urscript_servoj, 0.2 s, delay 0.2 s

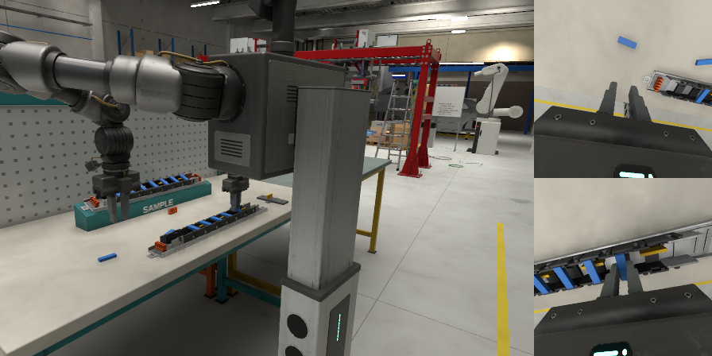R joints 85 23 -118 120 -66 -19 -2, 384 -177 54, 0 -1 -100, 11 -99 1, 14. L joints 102 46 -123 139 -67 -12 4, 352 300 146, 0 0 -100, 11 -99 0, 22. Torso joints 857. Base. Camera -505 712 476, 62 -75 -23, -76 -64 4
servoj([1.4867, 0.4033, -2.0680, 2.1021, -1.1475, -0.3275, -0.0300]) # right
rq_move(223) # right
servoj([1.7803, 0.8017, -2.1466, 2.4196, -1.1747, -0.2108, 0.0730]) # left
rq_move(203) # left
set_torso([0.857])
set_base([0.000, 0.000, 0.0000])

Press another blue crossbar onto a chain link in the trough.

servoj([1.4775, 0.4019, -2.0701, 2.0931, -1.1434, -0.3338, -0.0372]) # right
rq_move(255) # right
set_base([0.000, 0.000, -0.0002])
